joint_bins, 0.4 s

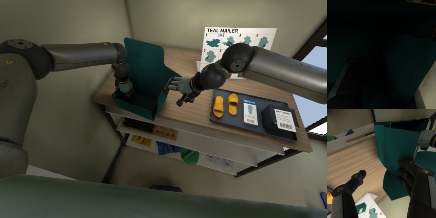R joints 81 37 -82 115 -64 -21 92, 551 -11 1009, 39 43 -82, 26 80 54, 73, tips 0 -46 145, 23 45 146, 0 44 146, -23 45 146. L joints 90 30 -115 71 -67 -4 22, 648 291 857, 14 17 -98, 34 92 21, 4, tips 0 14 144, 23 -9 144, 0 -8 144, -23 -7 143. Torso joints 766. Base. Head 6 54. Camera 126 6 1482, 58 6 -82, 10 -99 0

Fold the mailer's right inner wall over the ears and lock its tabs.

130 101 125 109 120 123 138 148 128 128 128 128 128 129 128 128 128 128 128 128 128 128 128 128 128 128 128 0 128 128 128 128 128 128 128 128 128 128 128 128 128 128 128 128 128 128
